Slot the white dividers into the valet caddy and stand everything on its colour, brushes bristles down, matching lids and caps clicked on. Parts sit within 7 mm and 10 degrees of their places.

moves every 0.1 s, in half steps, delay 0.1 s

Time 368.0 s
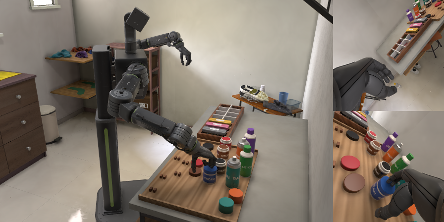C522 R537662506505600502591494541062t512502604i520576605m506577605r492533556l482533550e455604531 L533615755500600499419501558015t513475605i520447605m505446605r491466555l482467550e446592787

hold
R499504498m500498502
R499502498i500501499
R499502498
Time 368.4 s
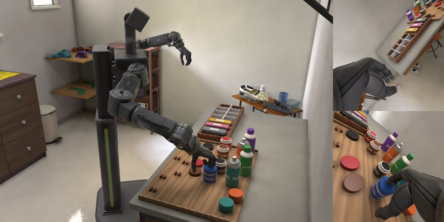C522 R538662506505600501591495541061t512502604i520575606m506576606r492533556l482533550e455603531 L533615755500600499419501558015t513475605i520447605m505446605r491466555l482467550e446592788

R499500498
Rm499498500
R500498500499500503500m499499500
R498492501498500505500
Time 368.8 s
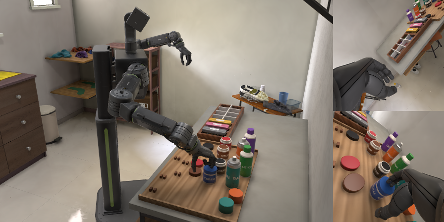C522 R537662505504600501591496541062t512502604i520576605m506576606r492533556l482533550e455603531 L533615755500600500419501558015t513475605i520447605m505446605r491466555l482467550e446592787

R501486502497500508500
R510486506497500508500m500500499
R524488513m500501499
R535494519
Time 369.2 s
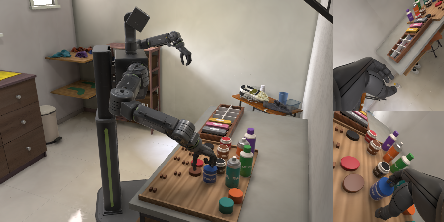C522 R538660506500600500591500541061t512502604i520577605m505575606r492533556l482533550e456602531 L533615755500600500419500558015t513475605i520447605m505446605r491466555l482467550e446591787

R543498522
R537508518m500501500
R523518511
R512524506
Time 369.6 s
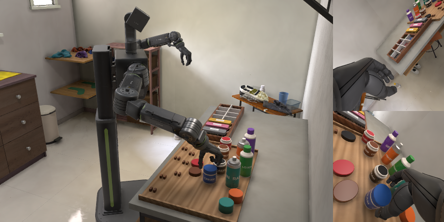C522 R545661509499600500591501541062t512502604i520577605m505577605r492533556l482533550e460601530 L533615755500600500419500558015t513475605i520447605m505446605r491466555l482467550e446591787

R504526503t500504500i499495500m500497500
R501518502t500506500i499493500m500495500
R498512501i500493500m500495500
Rt500505500i500494500m500495500
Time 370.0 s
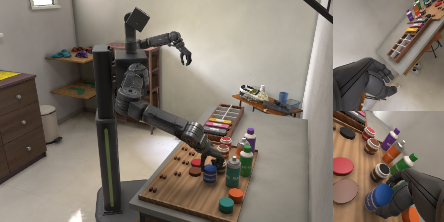C522 R546665509499600500591501541053t512506604i520571605m505573605r492533556l482533550e463601530 L533615755500600500419500558015t513475605i520447605m505446605r491466555l482467550e446591787

Rt501500500i500499500m500495500
Rm500495500
Rt500502500m500499500
Rt500508500i500497500m500499499r500500499
Rt500513500i500494500m500497499r500500498l500500498
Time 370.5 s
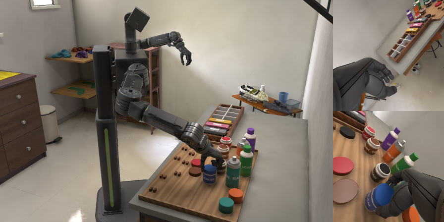C522 R546665509499600500591501541050t513507604i520570605m505570605r492533555l482533550e463601530 L533615755500600500419500558015t513475605i520447605m505446605r491466555l482467550e446591787

Rt500515499i500493500m500495499r500500497l501500498
R498500501m500494499
R498490501t501518498i499490500m500491499r500500498l501501498
R498470501t502520497i499489499m500491498r500500498
R499438507t502521497i499488499m500490498r500500498l500500498
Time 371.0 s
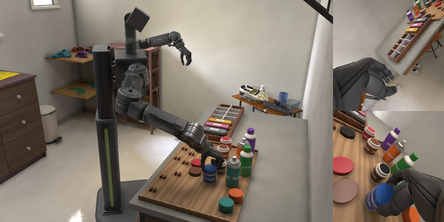C522 R546664509499600500591501541048t512508604i520569605m505569605r492533552l483533547e463601530 L533615755500600500419500558015t513475605i520447605m505446605r491466555l482467550e446591787

R501402515r500500498l500500498
R505382538r500500498
R511380566r500500498l500500498
R517402596r500501498l500501498
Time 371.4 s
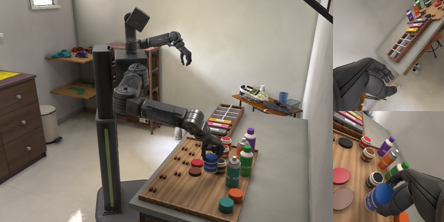C522 R546650512500600500591501541048t512508604i520569605m505569605r492533550l482533545e460600530 L533615755500600500419500558015t513475605i520447605m505446605r491466555l482467550e446592787

R524434621
R525464637e495494498
R529484646e505496497
R528496648r500501499l500501499e521496497
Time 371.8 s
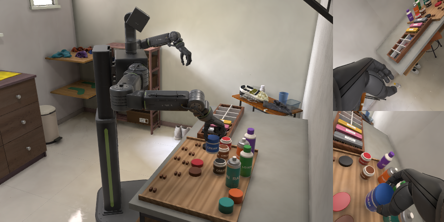C522 R551639534499600499591501540048t512508604i521569605m506569605r492534548l482534543e457597530 L533615755500600500419500558015t513475605i520447605m505446605r491466555l482467550e446592787

R529502650e531496494
R527504651e541496498
R527504651e556498496
R526504649r499501500
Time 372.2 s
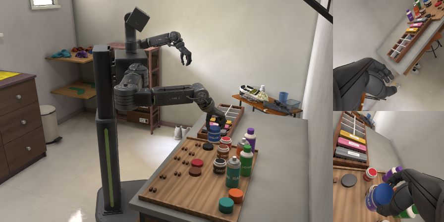C522 R555640555499600499591501541048t512508604i521569605m506569605r492535547l482535542e461596530 L533615755500600500419500558015t513475605i520447605m505446605r491466555l482467550e446591787

R528502648
R528502648
R528502648
R528502648
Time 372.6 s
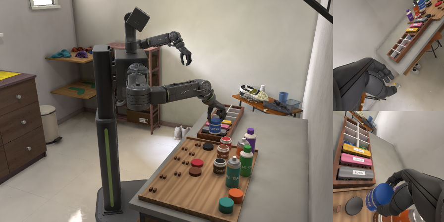C522 R561641581499600499591501541048t512508604i521569605m506569605r491536547l482535542e477596531 L533615755500600500419500558015t513475605i520447605m505446605r491466555l482467550e446591787

R528504648
R528504648501500497500
R528502648e630506551
R526502649e629504563
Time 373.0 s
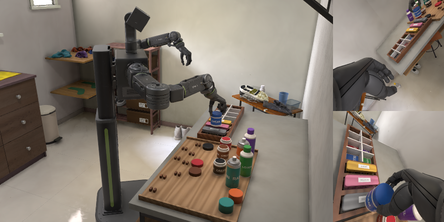C522 R566642605499600499591501541048t512508604i521569605m506569605r491536547l482535542e497598537 L533615755500600500419500558015t513475605i520447605m505446605r491466555l482467550e446591787

R528502648e629504576
R528502648502500499500t503521497i498488498e626502589
R528504648
R526512645
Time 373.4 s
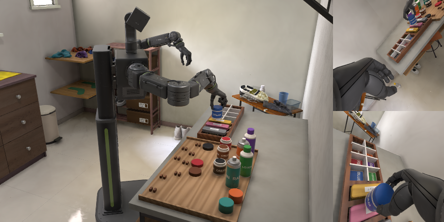C522 R570643626500600499591501541048t513508604i520569605m505569605r491536547l482535542e513598546 L533615755500600500419500558015t513475605i520447605m505446605r491466555l482467550e446592787

R526524638501500497500
R520538617
R513546580
R507540543
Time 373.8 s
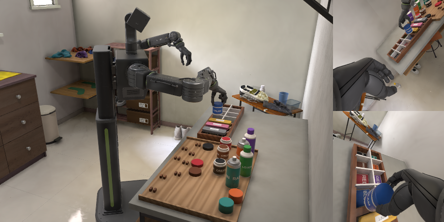C522 R574648649500600499591500541048t514508605i520569605m505569605r491536547l482535542e531601566 L533615755500600500419500558015t513475605i520447605m505446605r491466555l482467550e446592787

R501526517
hold
hold
hold
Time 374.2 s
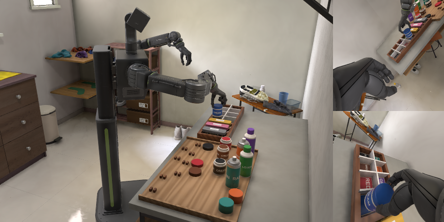C522 R575651652501600500591500541048t514508605i520569605m505569605r491536547l482535542e533603569 L533615755500600500419501558015t513475605i520447605m505446605r491466555l482467550e446592787

Rt500521497
hold
R498498496
R497498495
R499498494
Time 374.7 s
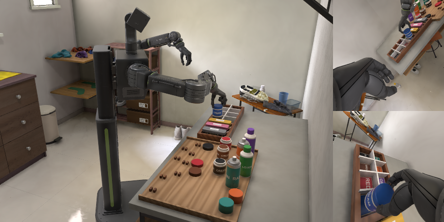C522 R575651652501600500591499541048t513508604i520569605m505569605r491536547l482535542e532603568 L533615755500600499419501558015t513475605i520447605m505446605r491466555l482467550e446592787

R499498494
hold
hold
hold
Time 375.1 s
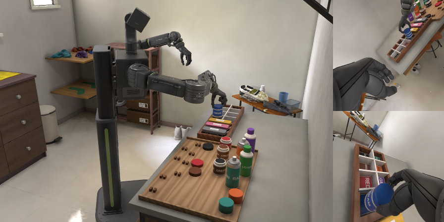C522 R575651651501600500591499541048t513508604i520569605m505569605r491536547l482535542e532603568 L533615755500600499419501558015t513475605i520447605m505446605r491466555l482467550e446592787

R498510501502500504500
R501522502503500505500
R501538502
R500546500e501516506
R497548499
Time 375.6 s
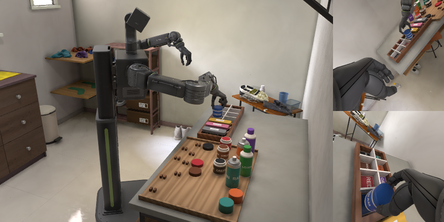C522 R575654651498600501591501541048t513508604i520569605m505569605r491536547l482535542e532605568 L533615755500600499419501558015t513475605i520447605m505446605r491466555l482467550e446592787

R496542497
R496534497
R497524499t501516498i499491499m500493499
Rt500505500i500497500m500498500
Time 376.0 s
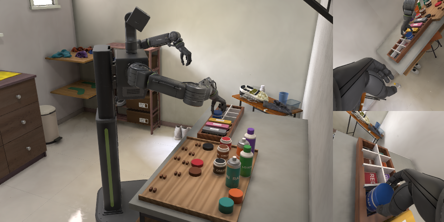C522 R575662651498600501591501541048t513508604i520569605m505569605r491536547l482535542e532608569 L533615755500600500419501558015t513475605i520447605m505446605r491466555l482467550e446592788

Rt500499500i500501500m500501500
Rt500499500
Rt500499500i500502500m500502500
Rt500498500i500502500m500502500
Rt500495500i500506500m500506500r500499501l500499501
Rt500494500i500507500m500507500r500499504
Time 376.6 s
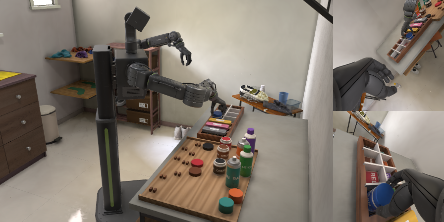C522 R575663652498600501591501541053t512505604i520571605m505571605r491536547l482535542e532609569 L533615755500600499419501558015t513475605i520447605m505446605r491466555l482467550e446592787

Rt500496500i500505500r500499503l500498504
Rt500499500r500499506
Rl501499505
hold
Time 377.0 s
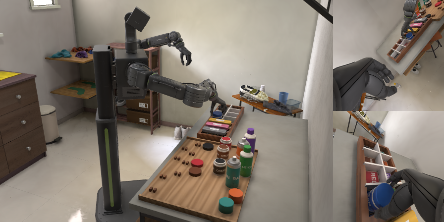C522 R575663652498600501591501541065t512500604i520578605m505578605r491534551l481533546e532609569 L533615755500600499419501558015t513475605i520447605m505446605r491466555l482467550e446592787

Rr500500502l501500503
hold
Rl500500501
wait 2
R497482499
R498466496t500499500i500502500m500502500
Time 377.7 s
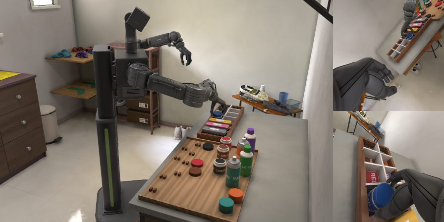C522 R575663652498600501591501541065t512501604i520578605m505578605r491534555l482533550e532609569 L533615755500600499419501558015t513475605i520447605m505446605r491466555l482467550e446592787

R495444489
R490432474500498500500i500501500m500501500
R478438440500496500500
R466452410500494500500
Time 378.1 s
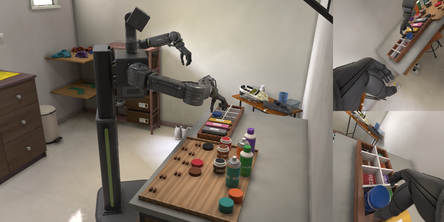C522 R574655650498600501591501541067t512500604i520579605m505579605r491534555l482533550e530604565 L533615755500600499419501558015t513475605i520447605m505446605r491466555l482467550e446592787

R458474383500492500500
R453492372500490500500e404482395
R450506366500490500500e389484396
R450512366500490500500
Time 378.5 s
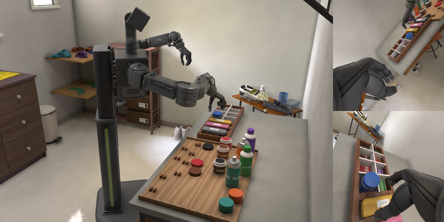C522 R568651632499600501589501545067t512500604i520579605m505579605r491534555l482533550e516601549 L533615755500600499419501558015t513475605i520447605m505446605r491466555l482467550e446592787

R450516366500490500500
R450516366498490501500
R450516366498492501500
R450516366498492501500
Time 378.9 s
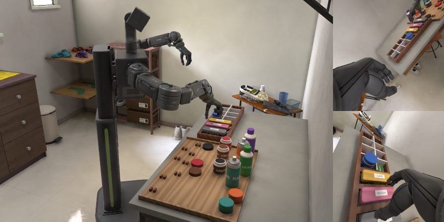C522 R562653613499600501587500549067t512500604i520579605m505579605r491534555l482533550e501600538 L533615755500600499419501558015t513475605i520447605m505446605r491466555l482467550e446592787

R450516366500492500500
R451516368500492500500
R451514368499492498500
R451514368499492498500e387486489
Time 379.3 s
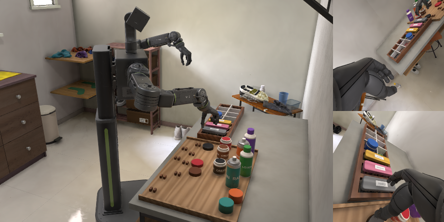C522 R554656592499600501585500553067t512500604i520579605m505579605r491534555l482533550e479597531 L533615755500600499419501558015t513475605i520447605m505446605r491466555l482467550e446592787

R453514367499490498500
R453516367499490498500
R451516368500490500500
R451516368500490500500
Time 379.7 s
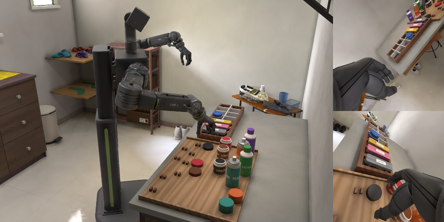C522 R546659568500600501582499558067t512500604i520579605m505579605r491534555l482533550e459594530 L533615755500600499419501558015t513475605i520447605m505446605r491466555l482467550e446591787

R452518370499490498500
R454522378499490498500e456518505
R462526401
R473526429
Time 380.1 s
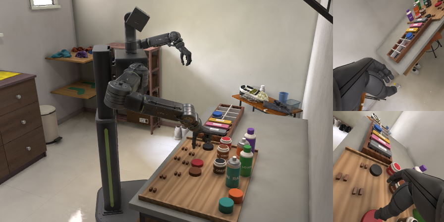C522 R539661550501600501579499561067t512500604i520579605m505579605r491534555l482533550e452595531 L533615755500600499419500558015t513475605i520447605m505446605r491466555l482467550e446591787

R483520459
hold
L498500501
hold
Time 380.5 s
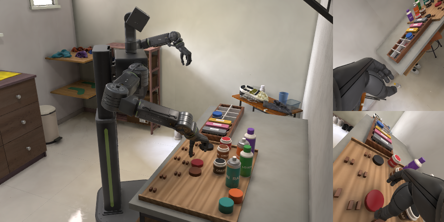C522 R536665541501600501578499563067t512500604i520579605m505579605r491534555l482533550e450597532 L533615755500600500419500558015t513475605i520447605m505446605r491466555l482467550e446591787

hold
hold
hold
R499498503
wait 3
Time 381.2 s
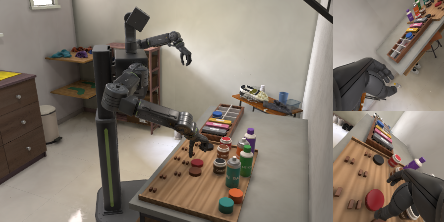C522 R536665541501600501578499563067t512500604i520579605m505579605r491534555l482533550e450597532 L533615755500600500419500558015t513475605i520447605m505446605r491466555l482467550e446591787

R500514500498498501500
R500530500
R500546500
R500552500
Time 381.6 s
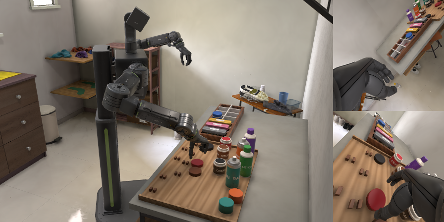C522 R536669541500600500577500563067t512500604i520579605m505579605r491534555l482533550e451598531 L533615755500600500419500558015t513475605i520447605m505446605r491466555l482467550e446591787

R498552501
R497546499t500503500i500497500m500497500
R497532499t500505500i500494500m500495500
R498518501m500495500
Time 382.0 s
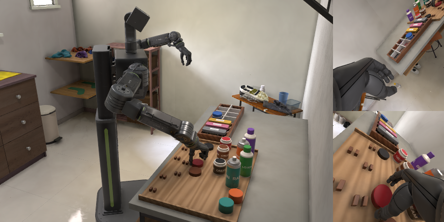C522 R536676541500600500577500563064t512501604i520578605m505578605r491534555l482533550e454599531 L533615755500600500419500558015t513475605i520447605m505446605r491466555l482467550e446591787

Rt500505500i500494500m500495500
Rt500505500i500494500m500495500
Rt500505500i500495500m500495500
Rt500501500i500499500m500495500
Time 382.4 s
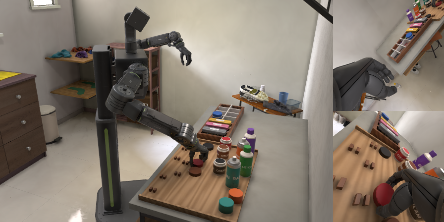C522 R536677541500600500577500563051t512506604i520570605m505570605r491534555l482533550e455599531 L533615755500600500419500558015t513475605i520447605m505446605r491466555l482467550e446591787

Rt500499500m500495500
Rt501504500i500498500m500499500
Rt501511500i500495500m500498500r500500498l500500499
Rt501516499i499493500m500496499l501500498
Rt500514499r500500497
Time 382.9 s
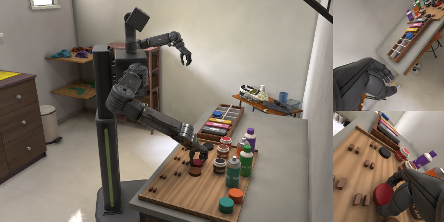C522 R536677541500600500577500563050t513507605i520570605m505570606r491534555l482533549e455599531 L533615755500600500419500558015t513475605i520447605m505446605r491466555l482467550e446591787

Ri499492500m500493499l501500498
R497490499i499492499r500500498l501500498
R498472501r500500498l500500498
R505444506
R515414517m500494499r500500498l500500498
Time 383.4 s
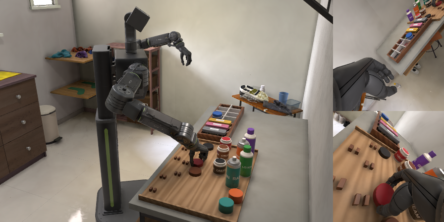C522 R536675541500600500577500563049t512508604i520569605m505569605r492534551l482533546e453598531 L533615755500600500419500558015t513475605i520447605m505446605r491466555l482467550e446591787

R534400535500504500500
R556404553500510500500r500501498l500501498
R578426572500518500500
R593454584500522500500
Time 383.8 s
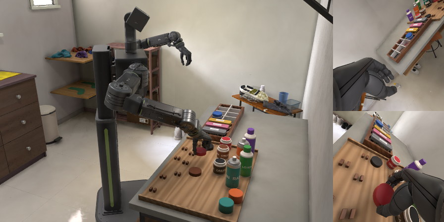C522 R542661546500600500579500561049t512508604i520569605m505569605r492534549l482534544e456595531 L533615755500600500419500558015t513475605i520447605m505446605r491466555l482467550e446591787

R600476594502522499500r500501498l500501499
R603490597501522497500
R603498597501524497500
R601504596501526497500
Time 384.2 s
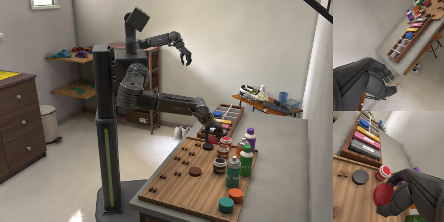C522 R558656561499600500586501551049t512508604i520569605m505569605r492535547l482535543e472595530 L533615755500600500419500558015t513475605i520447605m505446605r491466555l482467550e446591787

R589510586501522497500
R569516567
R545516543
R522512523
